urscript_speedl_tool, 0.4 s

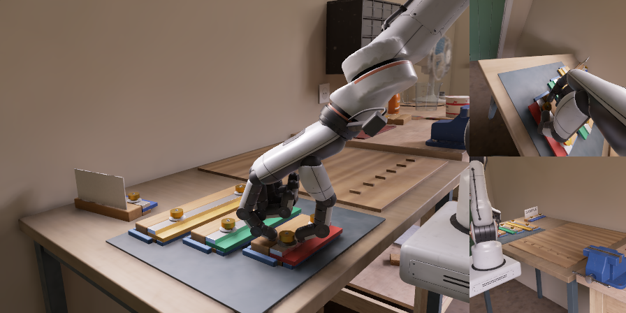R 71 283 582, 1 100 0, -97 1 23, 14, tips 25 41 155, 26 89 157, 9 63 98, -14 58 88, -31 58 79. Camera 317, -1 24 97, 100 4 0

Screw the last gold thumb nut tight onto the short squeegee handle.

speedl(in_tool([0.001, 0.000, 0.000, 0.00, 0.00, 0.00]), a=5)
rq_move(243)
set_thumb([-0.043, 0.016, 0.001])
set_index([0.039, -0.016, 0.000])
set_middle([0.000, 0.000, 0.000])
set_ring([0.000, 0.000, 0.000])
set_little([0.000, 0.000, 0.000])
